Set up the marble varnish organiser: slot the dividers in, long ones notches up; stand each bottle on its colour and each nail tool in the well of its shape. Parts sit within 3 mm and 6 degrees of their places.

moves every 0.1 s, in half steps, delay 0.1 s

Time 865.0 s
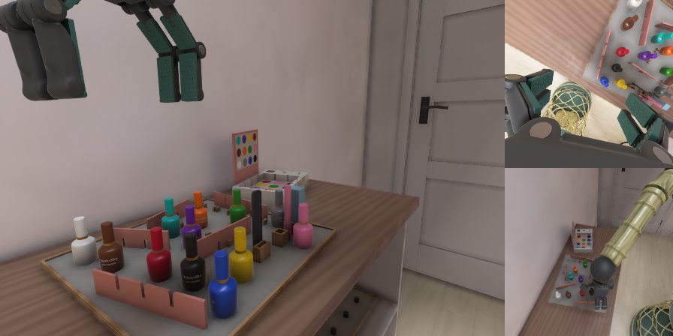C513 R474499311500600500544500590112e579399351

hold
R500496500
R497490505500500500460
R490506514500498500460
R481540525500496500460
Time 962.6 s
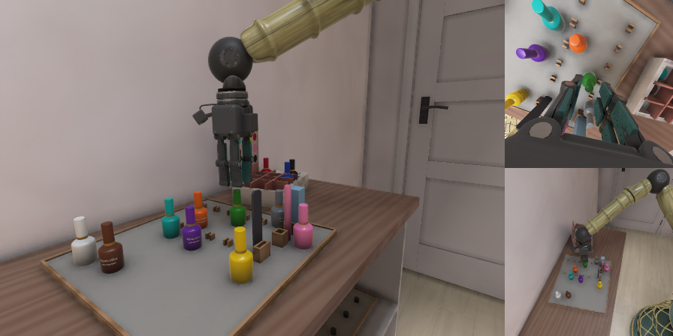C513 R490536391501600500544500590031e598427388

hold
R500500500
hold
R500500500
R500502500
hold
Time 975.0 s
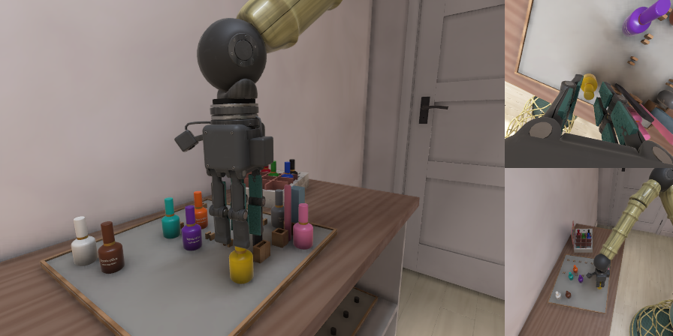C513 R494543342501600500544500590032e585413373

hold
hold
hold
hold
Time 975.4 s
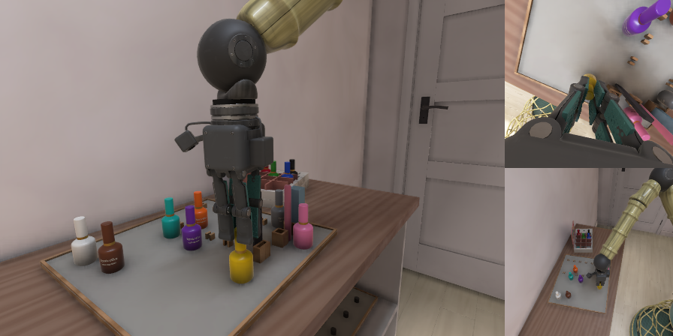C513 R494543342501600500544500590012e585413373

hold
R500486498e509502505
R500470498
R500444502
R501422504e544482496
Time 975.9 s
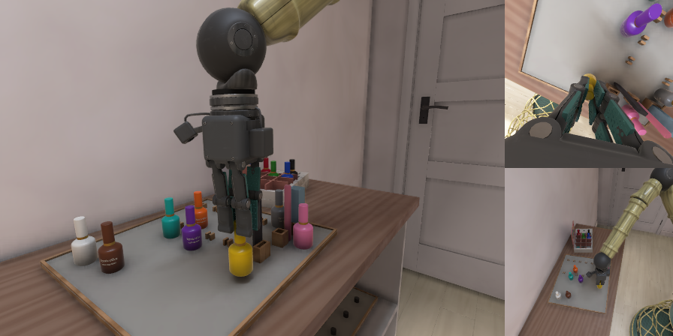C513 R494537342501600500544500590012e589412373

R501404510e552484499
R503400520e555486500
R503410534e551492503
R502426544e544498508
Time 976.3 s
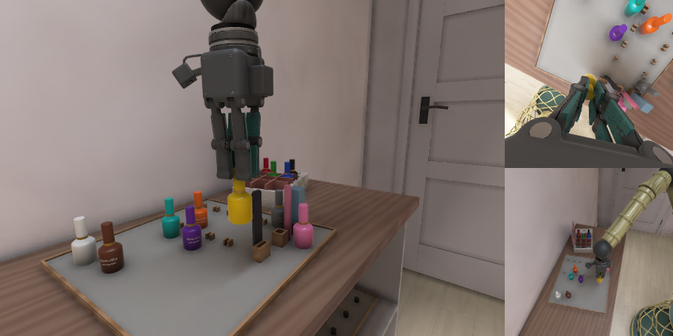C513 R495515348501600500544500590012e601409373

R503448562e538508515
R505470578e533516522
R507494592e528526530
R506506600e525530533
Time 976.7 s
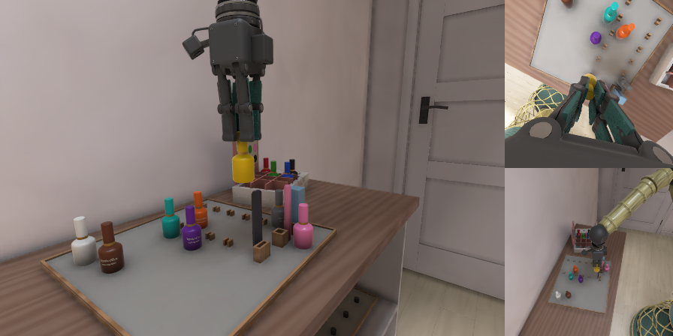C513 R496509363501600499544500590012e609413378

R506514604e521534533
R509516606e519534532
R509516606e516532530
R506514604e512532529
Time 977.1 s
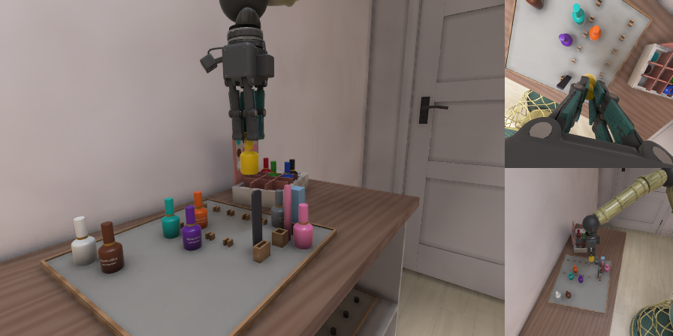C513 R498512385501600499544500590012e613421385

R507516606e510534527
R507516606e507532523
R507514608e503532524
R507514606e499530522
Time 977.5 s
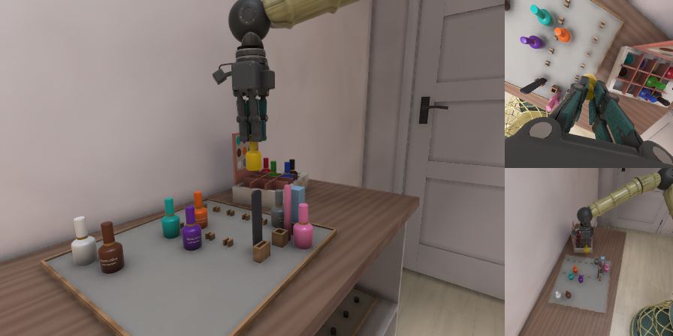C513 R500516409501600499544500590012e615428391

R506514604e497530521
R507516606e493532519
R507514606e488530518
R507516606e484530518
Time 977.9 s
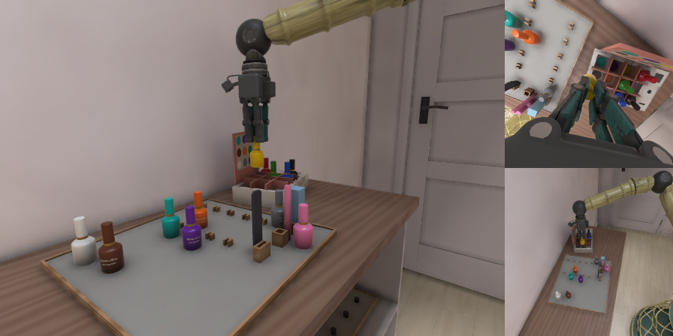C513 R502519432501600499544500590012e613435395

R506516604e480530517
R506520600e476532515
R505524580e478528513
R504528556e482524513
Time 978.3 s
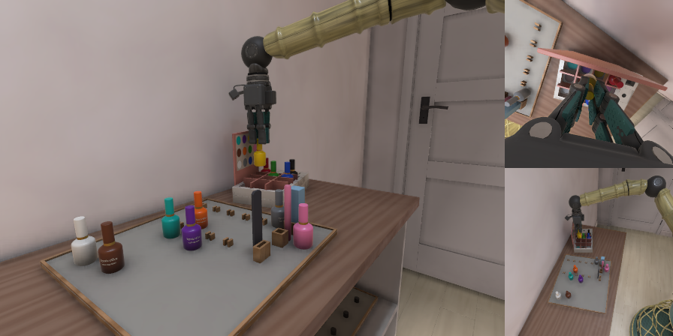C513 R504525454501600499544500590012e609442399

R500526526
R499520506
R498510498
hold
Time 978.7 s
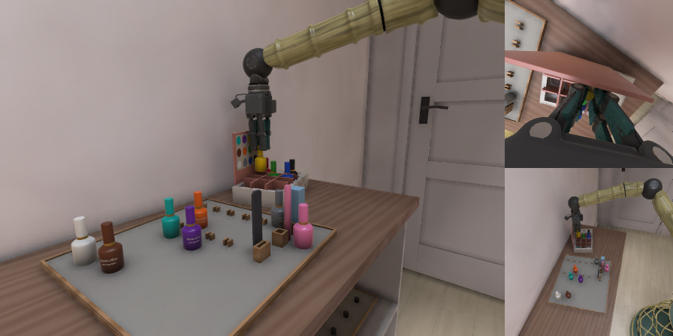C513 R504529457501600500544500590012e607444400

R500498498
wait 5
R500502498
R498510498
R498520498
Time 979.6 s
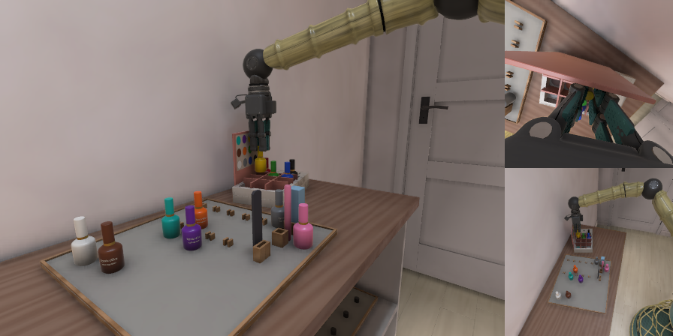C513 R504529457501600500544500590012e607445401

R500528498
R502532498
R500536498
R500530498
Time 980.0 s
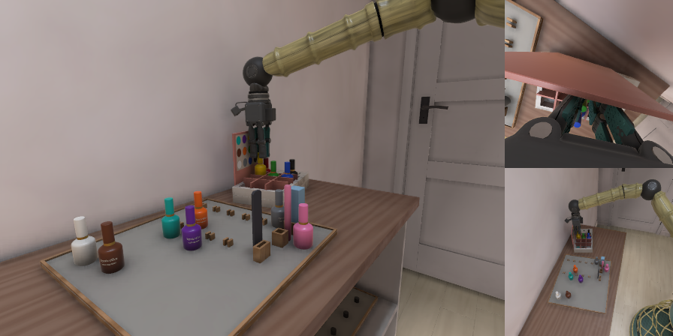C513 R504537456501600500544500590012e606447401

R500520498e501512506
hold
hold
hold
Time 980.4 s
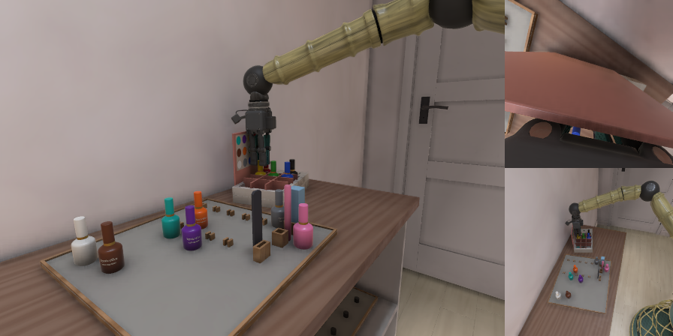C513 R504540456501600500544500590012e606448402

R500500498500500500514
hold
hold
hold
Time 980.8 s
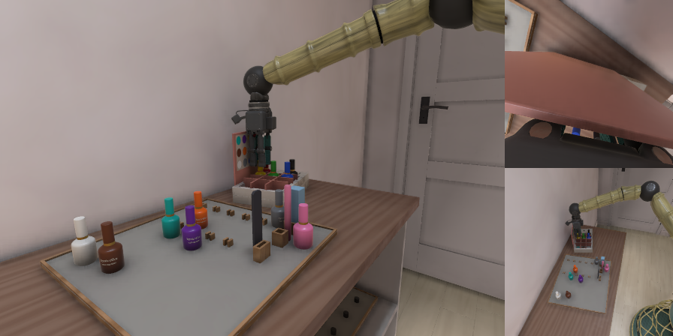C513 R504540456501600500544500590027e606448402

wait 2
R500484500
R499470496500500500497
R502460484
R506460467500502500500
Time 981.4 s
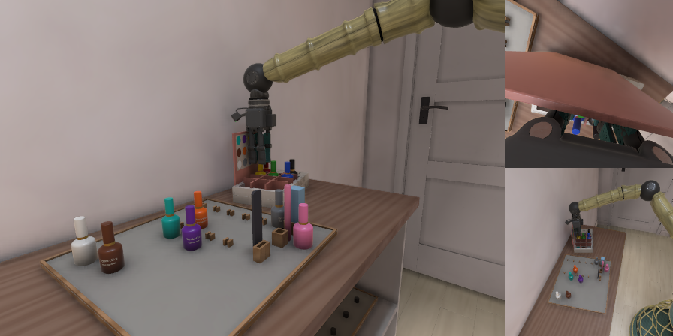C513 R504535455501600500544500590024e607446401

R513468436500506500500e537474489
R519478406500508500500e549470487
R523486392500508500500e551470487
R521488388500510498500e544470484
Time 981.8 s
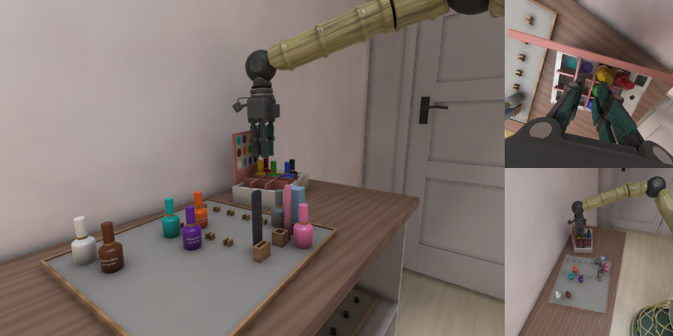C513 R507530438500600500549500587024e617440398

R521492388500510498500e540470482
R523492388498508500500e536470481
R523490388498508500500e532470481
R523490388498510498500e526472480
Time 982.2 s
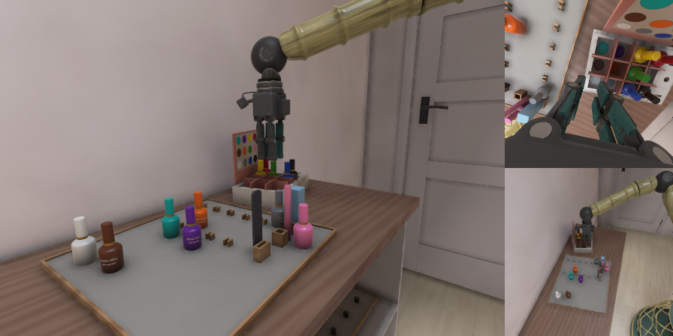C513 R512528414500600501555499584024e625433394

R521492388498510498500e521472479
R523494388498510498500e517470477
R523492388498508500500e515468476
R521492388500508500500e511468476
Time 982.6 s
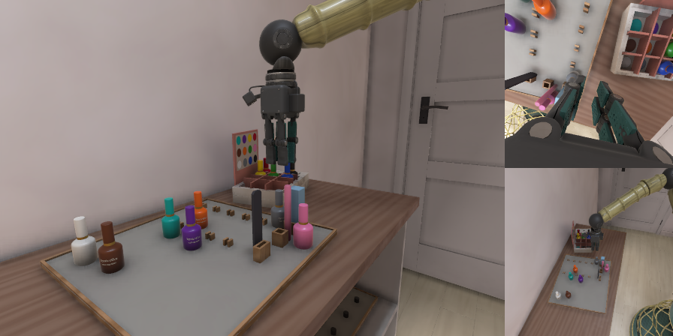C513 R516527393501600500560499580024e629426389

R521496388500510500500e505468475
R522504394498510498500e499468476
R517520417e490478483
R510532444498504500500e485492494
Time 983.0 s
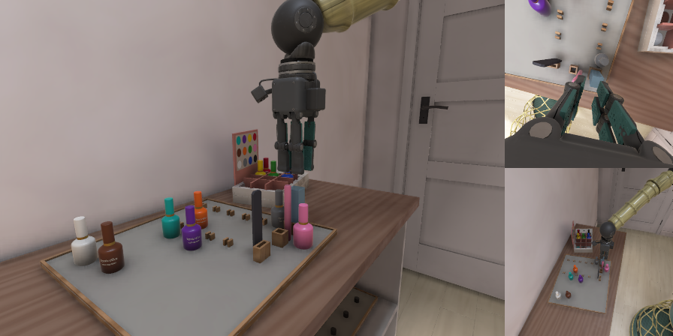C513 R520527370501600501565499576024e628419384

R504534473
R501526492
R500514498
hold
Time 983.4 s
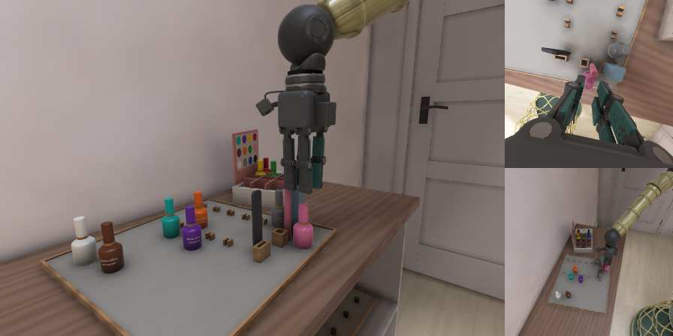C513 R521533365500600501566499575024e626419384

hold
hold
hold
hold
R500514498
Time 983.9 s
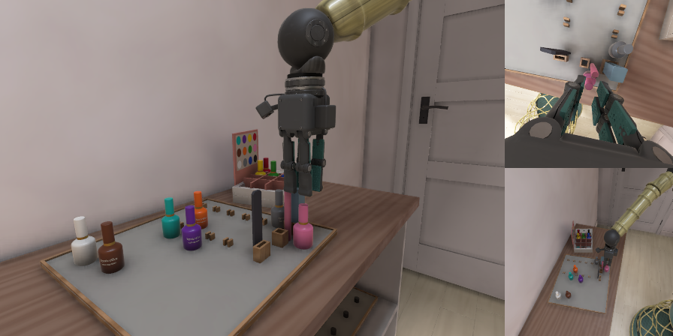C513 R521533365500600500566500575024e626420384

R500528498
R500536500
R500534500e485512510
R500528500
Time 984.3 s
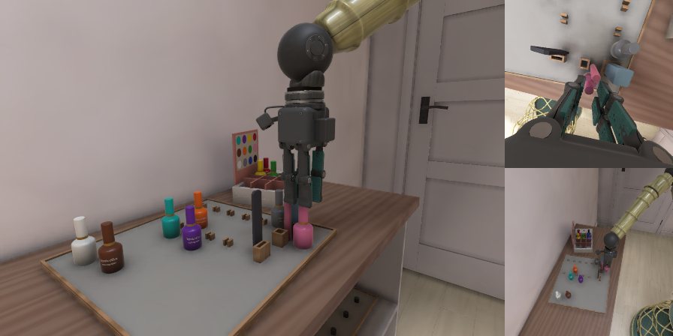C513 R521541365501600500566499575024e623421385

R500520500
R500510498
R500502498
hold
